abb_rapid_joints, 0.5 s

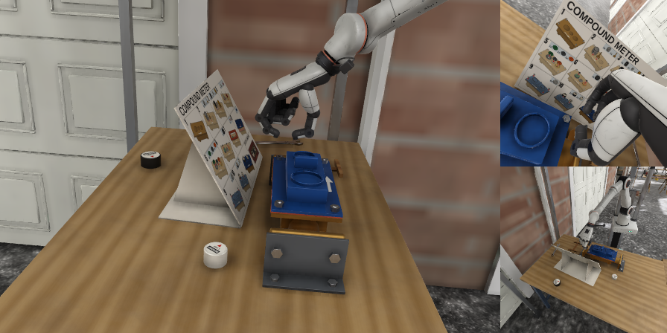R joints 36 27 98 24 26 -50, 642 -350 157, 0 0 -100, 95 -30 0, 14, tips 24 42 155, 25 92 157, 9 61 105, -14 57 94, -30 55 84. Torso joints 575. Base. Camera 874 636 516, -14 -91 -40, -99 12 6
MoveAbsJ [36.3,27.2,97.8,23.7,25.6,-50.0], vmax, fine, tool0;
g_MoveTo 13.6;
Set_thumb [24.1,41.6,155.1];
Set_index [24.6,91.6,157.3];
Set_middle [9.1,61.4,105.2];
Set_ring [-13.7,56.9,93.6];
Set_little [-30.0,55.3,84.3];
Set_torso [575.3];
Set_base [0.0,0.0,0.0];

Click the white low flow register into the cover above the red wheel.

g_MoveTo 135.2;
Set_thumb [21.7,-13.9,175.8];
Set_index [32.6,144.6,178.7];
Set_middle [8.3,139.9,178.1];
Set_ring [-13.8,56.9,93.5];
Set_little [-30.4,55.8,84.3];
Set_base [-0.1,-0.1,0.0];
